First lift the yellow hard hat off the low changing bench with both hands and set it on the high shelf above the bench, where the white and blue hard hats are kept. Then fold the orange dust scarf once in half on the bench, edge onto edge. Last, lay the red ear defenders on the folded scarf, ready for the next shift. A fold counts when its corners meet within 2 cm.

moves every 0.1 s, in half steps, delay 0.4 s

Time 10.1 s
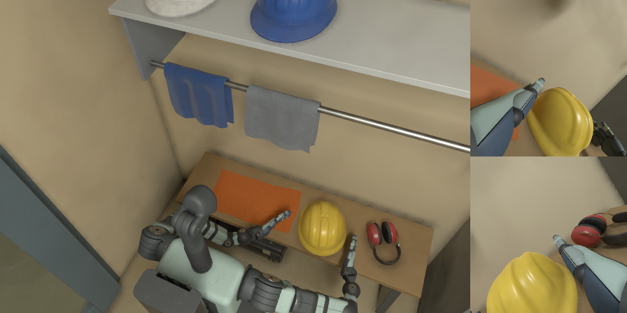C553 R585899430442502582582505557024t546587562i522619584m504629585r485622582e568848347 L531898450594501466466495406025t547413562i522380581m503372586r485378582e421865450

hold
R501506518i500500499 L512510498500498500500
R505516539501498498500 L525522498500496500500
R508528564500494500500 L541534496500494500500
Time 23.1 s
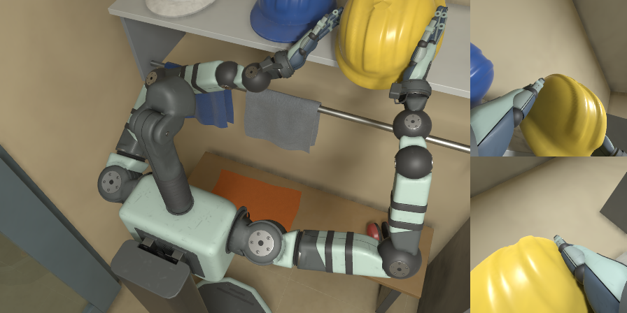C553 R580625427456480587584457533023t544588561i522618585m504629585r484624579e574704337 L550635431589487457466544417025t547413562i522380581m504372586r486378581e436679455

R495520569471480516500t498500500r501494506 L536496491478506521500m496509509
R493522569473482517500t499500501r501494506 L538498492477506518500m497509508
R489522563476484516500t500500501r500497503 L536502491479508515500r507528519
R484524554479486513500t501499501r501494505 L534510491484512513500m497508508
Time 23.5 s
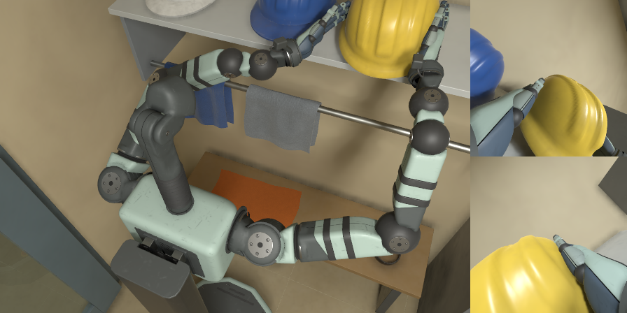C553 R587629438451490586586478546023t546587562i522618585m504629585r485623580e574695347 L556634439594493466469522408024t547413562i522380581m504372587r486378582e441674449

R478524543484488506500t499500500r501497502 L529514484488516508500r507528520
R473524532490492502500r502494505 L523518477494518504500m497508508r507528520
R470520524495494502500t499500500r501497501 L520520474497520501500r507528520
R470518520t501500500r501494504 L518520473499520497500
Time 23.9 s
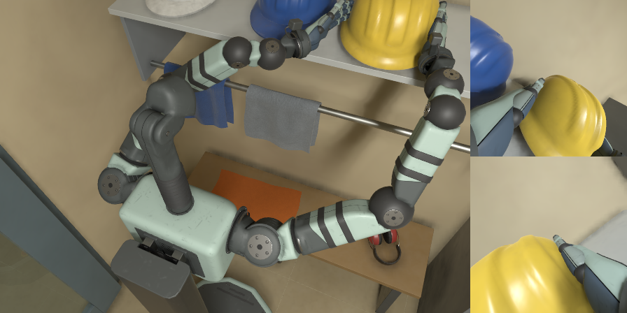C553 R592635448443498582582498557024t546587562i522618584m504629585r484622582e570686357 L560635445597499476476501403024t547413562i522380581m504372587r486378581e447669439

R470514520t496502500r499496502 L519514471
R472508521496496498500t501499500r498498500 L517506470m496508507r507527520
Rt499500501r498500498
Rt499500501r498501498 L515502469499520497500m496508508
